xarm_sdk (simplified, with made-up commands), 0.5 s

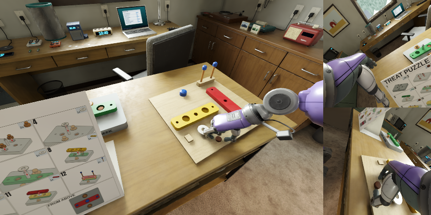R 315 -341 8, 0 0 -100, 62 78 0, 21, tips 16 22 106, 17 72 108, 7 43 74, -10 40 66. L 453 398 348, 0 0 -100, -100 0 0, 96, tips 15 12 123, 21 -106 124, 4 -106 125, -13 -107 122. Base. Head -27 45. Camera 178 -37 442, 62 -32 -71, -46 -89 0
right.set_servo_cartesian([315.2, -341.0, 8.3, -179.8, 0.1, 141.5])
right.set_gripper_position(183)
right.move_thumb(16.5, 22.0, 106.5)
right.move_index(16.8, 72.0, 107.7)
right.move_middle(6.6, 43.2, 74.4)
right.move_ring(-9.9, 40.3, 65.7)
left.set_servo_cartesian([452.8, 397.8, 347.5, 180.0, 0.0, -90.0])
left.set_gripper_position(850)
left.move_thumb(15.1, 12.0, 123.1)
left.move_index(21.1, -105.7, 124.2)
left.move_middle(4.0, -106.2, 125.3)
left.move_ring(-12.5, -106.9, 121.6)
base.move(0.0, 0.0, 0.0)
head.move(-27.3, 45.4)

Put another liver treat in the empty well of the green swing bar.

right.set_servo_cartesian([315.0, -340.9, 8.3, -179.8, 0.1, 141.5])
right.set_gripper_position(104)
right.move_thumb(17.5, 27.0, 106.5)
right.move_index(17.8, 63.6, 107.7)
right.move_middle(6.6, 43.2, 73.6)
right.move_ring(-9.9, 40.3, 65.8)
